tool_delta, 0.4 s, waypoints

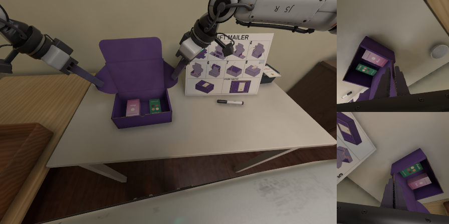R 29 276 414, -38 89 25, -56 -1 -83, 2. L -277 275 365, 29 89 35, -79 1 62, 14. Base. Camera 1235, 0 79 62, 100 0 0

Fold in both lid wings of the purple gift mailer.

R500500501501500500498 L500501500499500500516 B500500500
